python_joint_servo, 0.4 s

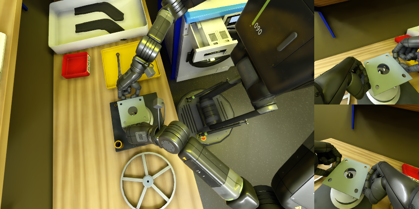R joints 42 29 -56 105 26 -62 68, 503 -18 137, 7 43 -90, 100 2 9, 0, tips 17 39 105, 19 53 107, 7 44 66, -10 41 59, -21 41 53. L joints 41 41 -56 109 30 -57 71, 501 97 136, 10 -43 -90, -100 -4 -9, 0, tips 17 -40 105, 19 -53 107, 6 -44 65, -10 -42 58, -22 -42 52. Torso joints 369. Base. Camera 412 222 710, -2 -31 -95, -97 23 -6
right.servo_j([0.733, 0.498, -0.983, 1.829, 0.451, -1.077, 1.191])
right.gripper.move(0.000)
right.move_thumb(0.017, 0.039, 0.105)
right.move_index(0.019, 0.053, 0.107)
right.move_middle(0.007, 0.044, 0.066)
right.move_ring(-0.010, 0.041, 0.059)
right.move_little(-0.021, 0.041, 0.053)
left.servo_j([0.722, 0.714, -0.983, 1.905, 0.518, -0.990, 1.236])
left.gripper.move(0.000)
left.move_thumb(0.017, -0.040, 0.105)
left.move_index(0.019, -0.053, 0.107)
left.move_middle(0.006, -0.044, 0.065)
left.move_ring(-0.010, -0.042, 0.058)
left.move_little(-0.022, -0.042, 0.052)
torso.move(0.369)
base.move(0.000, 0.000, 0.000)

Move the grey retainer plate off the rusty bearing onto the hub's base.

right.servo_j([0.768, 0.692, -1.015, 1.902, 0.765, -0.937, 0.948])
right.move_thumb(0.018, 0.037, 0.106)
right.move_index(0.019, 0.054, 0.107)
right.move_middle(0.006, 0.044, 0.070)
right.move_ring(-0.010, 0.041, 0.062)
right.move_little(-0.021, 0.040, 0.056)
left.servo_j([0.624, 0.552, -1.008, 2.093, 0.204, -1.349, 1.537])
left.move_thumb(0.018, -0.037, 0.106)
left.move_index(0.019, -0.055, 0.107)
left.move_middle(0.006, -0.043, 0.070)
left.move_ring(-0.010, -0.041, 0.061)
left.move_little(-0.021, -0.040, 0.056)
